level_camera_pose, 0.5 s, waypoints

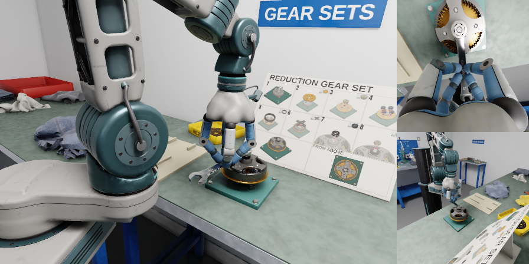R 74 257 512, 1 100 -1, -5 -1 -100, 17, tips 0 -17 155, 16 0 155, 0 19 156, -15 0 155. Base. Camera 371, 1 36 93, 100 -4 0
R518564378501600499495499400017t500500500i500500500m500500500r500500500 B500500500

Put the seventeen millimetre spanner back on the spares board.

R518564378501600499496499400002t500516491i475500483m500471482r525500483 B500500501
